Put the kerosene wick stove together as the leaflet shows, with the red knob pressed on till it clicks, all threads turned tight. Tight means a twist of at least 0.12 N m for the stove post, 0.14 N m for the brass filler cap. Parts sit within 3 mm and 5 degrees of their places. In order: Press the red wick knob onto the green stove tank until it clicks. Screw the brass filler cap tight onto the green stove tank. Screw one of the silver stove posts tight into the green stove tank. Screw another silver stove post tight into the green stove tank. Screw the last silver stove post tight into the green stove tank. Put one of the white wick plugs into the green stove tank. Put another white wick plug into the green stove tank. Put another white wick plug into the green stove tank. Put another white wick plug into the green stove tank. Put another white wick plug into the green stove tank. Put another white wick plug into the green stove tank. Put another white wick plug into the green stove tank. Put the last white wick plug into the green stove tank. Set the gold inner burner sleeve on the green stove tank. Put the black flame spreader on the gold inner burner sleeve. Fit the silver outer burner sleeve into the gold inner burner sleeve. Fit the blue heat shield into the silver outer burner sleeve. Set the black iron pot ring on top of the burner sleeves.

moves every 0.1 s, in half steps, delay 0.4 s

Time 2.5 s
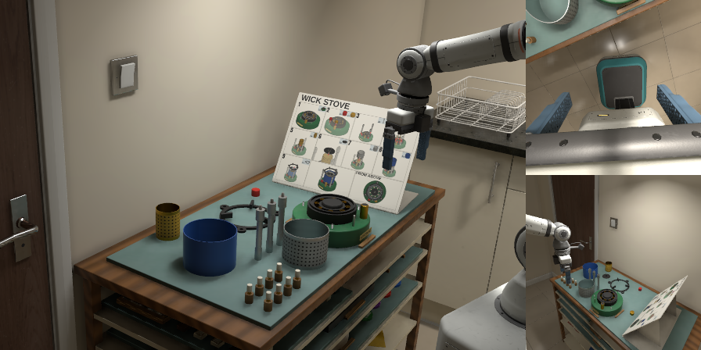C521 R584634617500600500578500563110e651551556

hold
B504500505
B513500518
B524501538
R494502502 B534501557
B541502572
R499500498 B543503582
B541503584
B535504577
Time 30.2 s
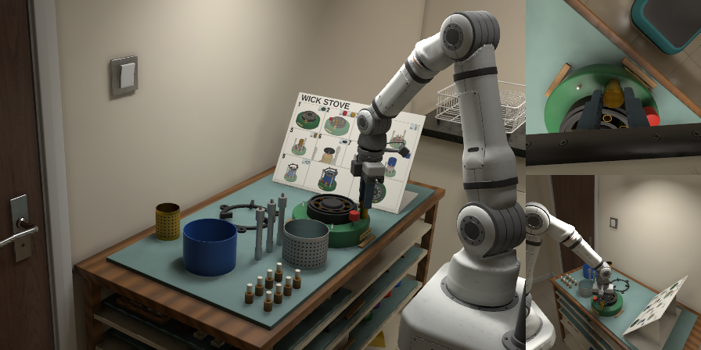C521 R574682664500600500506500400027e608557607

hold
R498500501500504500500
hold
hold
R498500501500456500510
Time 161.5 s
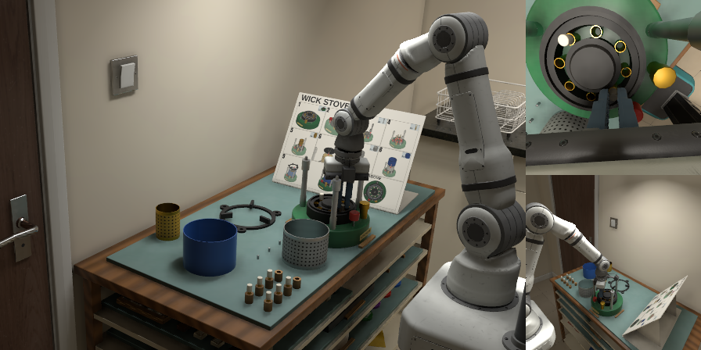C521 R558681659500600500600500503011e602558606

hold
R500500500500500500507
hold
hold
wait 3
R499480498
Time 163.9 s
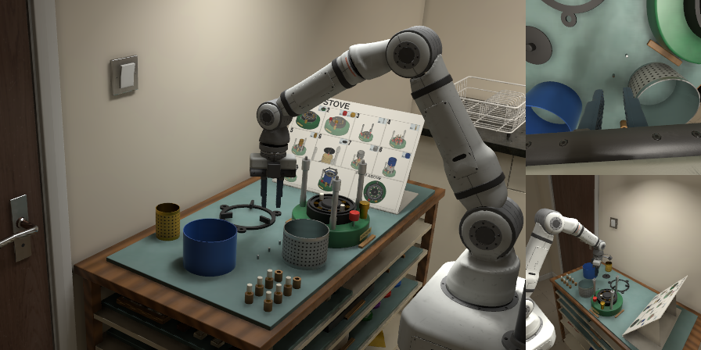C521 R509675636501600493600499503024e579566603

R516522396496500501500
R517524401496500501500
R516524412
R512522439
R505518465497500500500
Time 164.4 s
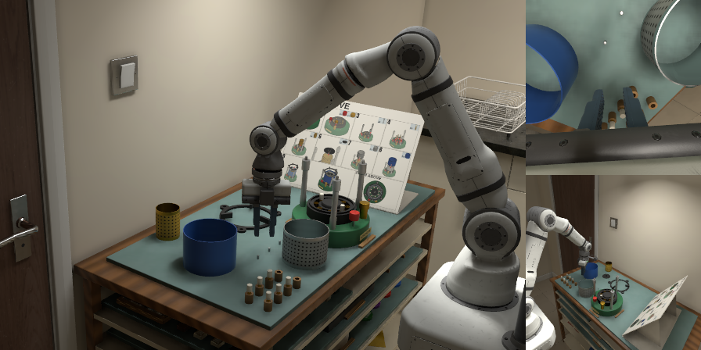C521 R507681608500600490600500503024e577565593

R501512486
hold
hold
hold
R500506500
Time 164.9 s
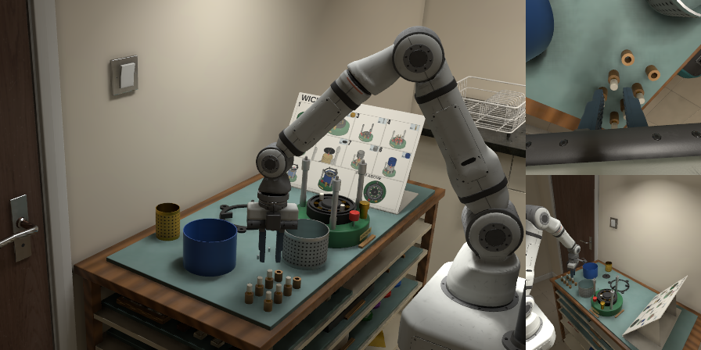C521 R510687590500599488600500503024e577564585

R502514499500498500500
R502522499
R503526500
R503522500
R500514500
R500506500
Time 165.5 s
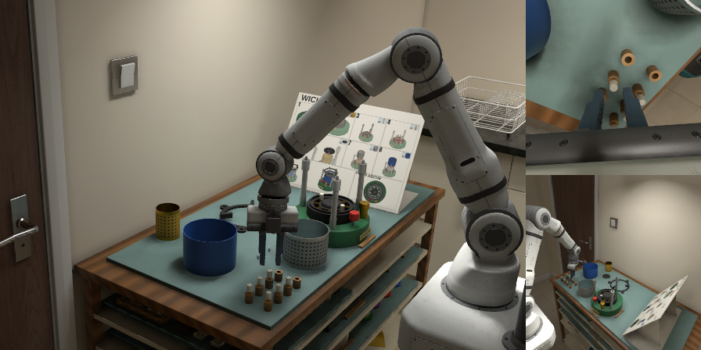C521 R510689590500599488600500504024e576565585

R500502500500500500483
R500500500500502500500
R500498500500504500500
hold
R500500500
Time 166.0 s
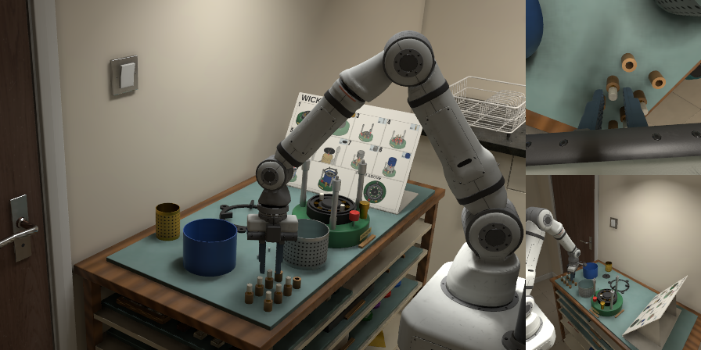C521 R510694590501599488600500504024e573566586

hold
hold
hold
hold
R500482500
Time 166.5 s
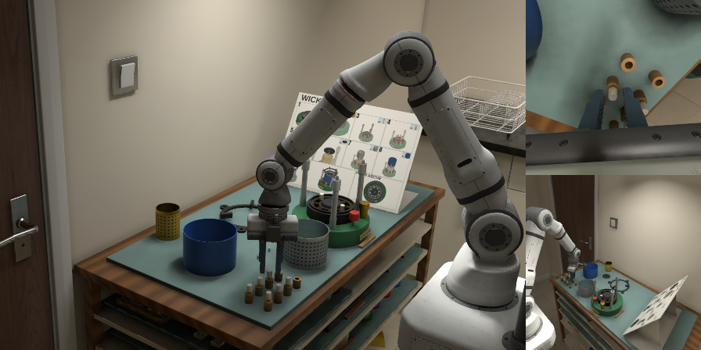C521 R510694590500599488600500502024e573566586

R500462500
R503438503500498500500
R502422509
R505414525500496500500
R507418543500494500500
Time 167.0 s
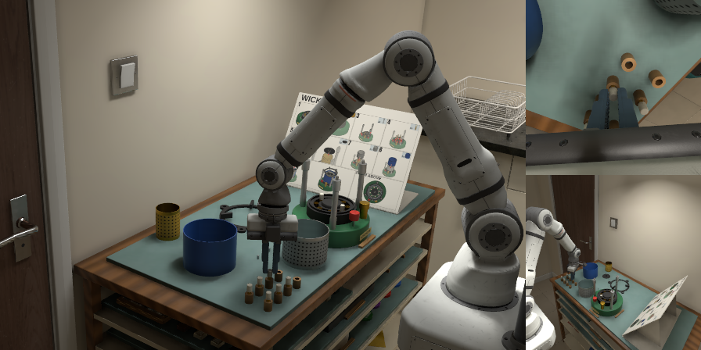C521 R510692590500599488600500502011e574566586

R509434568500492500500
R509454586502492499500
R512476596502492499500
R517490600500490500500
R527494599500490500500
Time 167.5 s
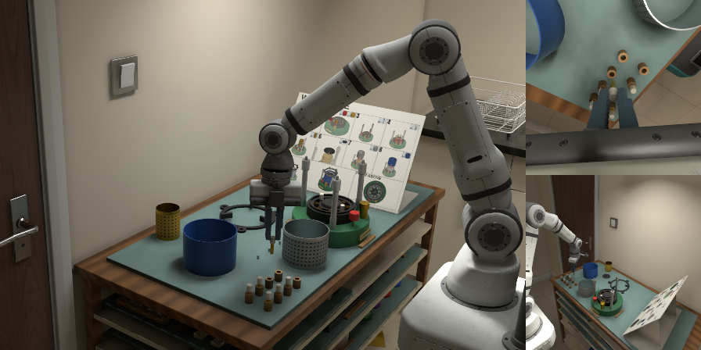C521 R511672596500599488600500505011e586560586

R536496597502490499500
R548498590502490499500
R559498581502490499500
R571496574502490499500
R579496567500492500500
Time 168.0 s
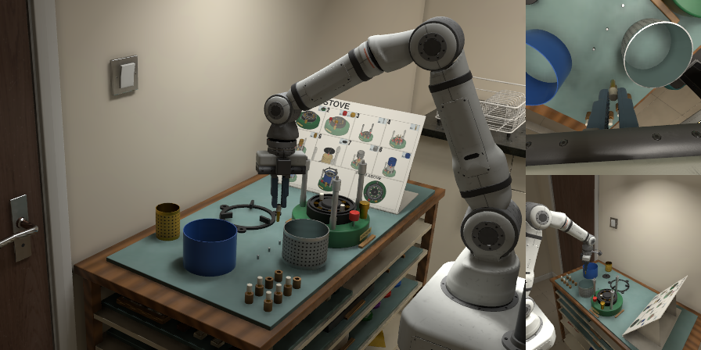C521 R515665621501599488599500514011e588560594

R582502562500492500500
R581508558502492499500
R574520553502494499500
R562532544502494499500
R538534528
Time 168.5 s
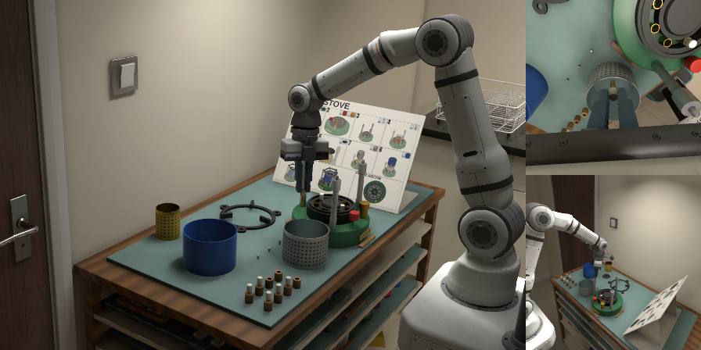C521 R532664644503599488597500523011e595559601

R516528510
R504516502
R500504500
hold
hold
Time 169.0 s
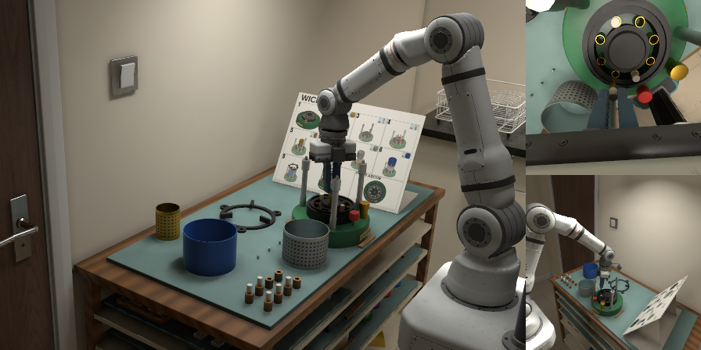C521 R550670657503599488596500529011e599559606

hold
R500500500
R500504500
R500506500
R500508500
R500510500
R500510500
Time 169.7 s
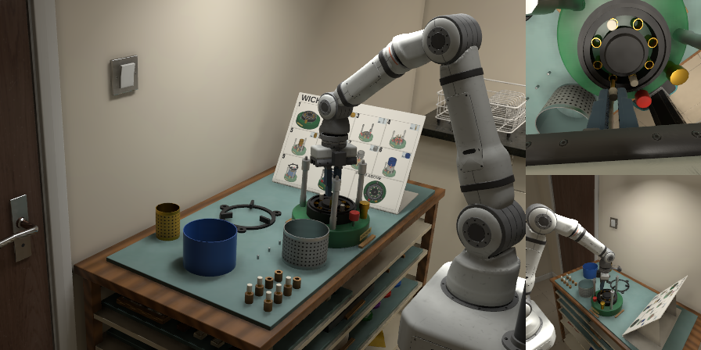C521 R550672657504599489596500529011e599559607

R500510500
R500510500
R500510500
R500512500
R500512500
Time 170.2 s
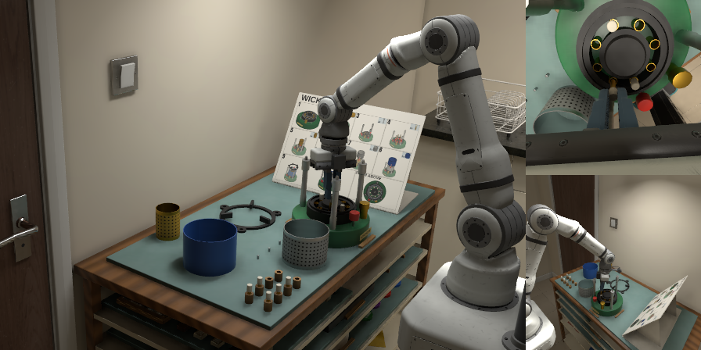C521 R550675657504599489596500529011e598560608

R502512499
R502514499
R500514500
R500512500
R500512500
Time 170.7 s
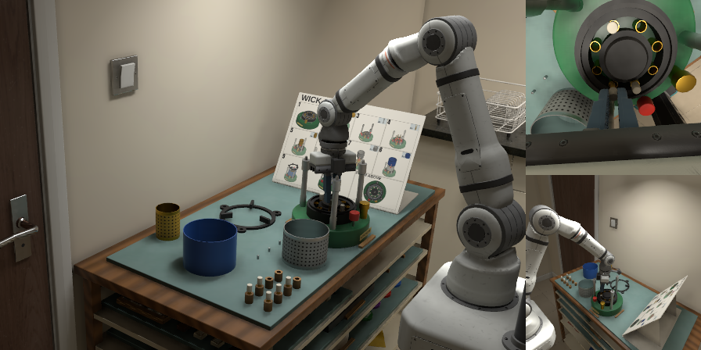C521 R550677657503599489596500529011e597561609

R499512498
R499514498
R500512500
R500500500
hold
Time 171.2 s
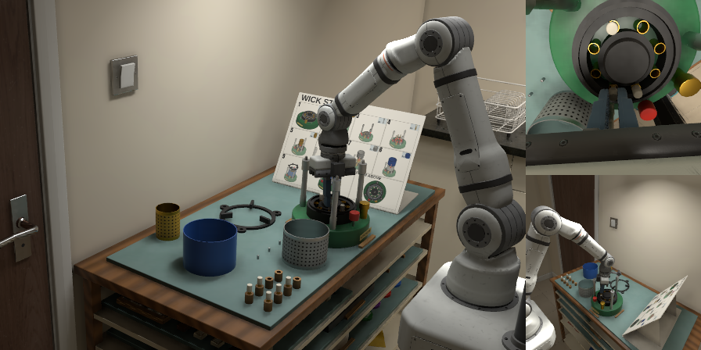C521 R550680657504599489596500529011e596561610

hold
hold
hold
hold
R500500500500500500507
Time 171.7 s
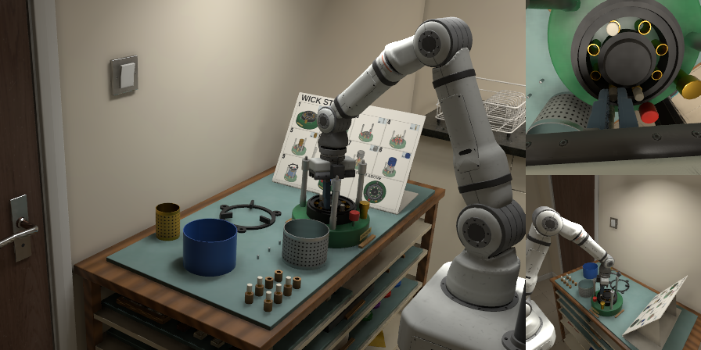C521 R550681657504599489596500529010e596562610

hold
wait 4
R499486498
R492474496500500500507
R467474485
R437484474501502502500
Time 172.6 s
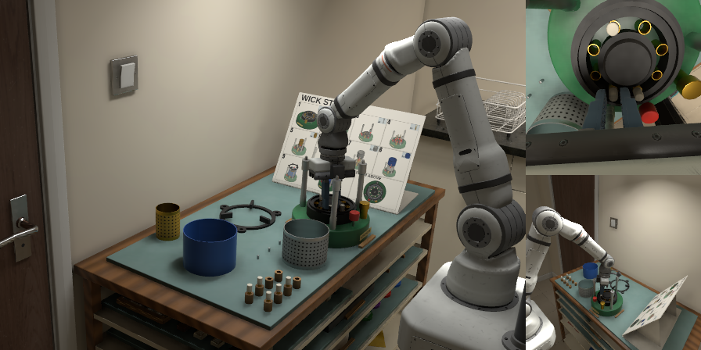C521 R550681657504599489596500529017e595562610

R415494466501506502500
R406496461503508500500
R403498458504508502500
R406502455504508502500
R414502446503508503500
